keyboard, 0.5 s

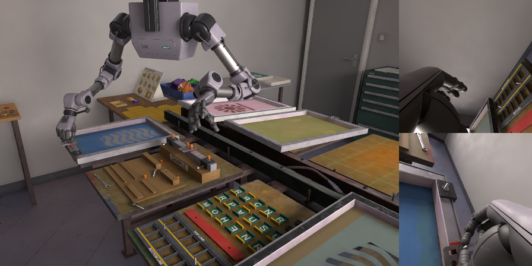R -663 627 1474, 0 100 0, -14 0 -99, 0, tips 16 36 109, 22 56 110, 5 43 74, -11 40 66, -27 38 60. L 18 386 1028, 29 74 -61, 71 26 65, 96, tips 15 12 123, 26 -105 124, 5 -106 125, -16 -106 122, -40 -102 103. Base. Camera 668, 0 36 93, 100 0 0

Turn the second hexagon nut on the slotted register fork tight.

R> f1 w2 e38 l1 thumb 1 3 -3 index 0 -3 -3 middle 0 0 -3 ring 0 0 -3 little 0 1 -3
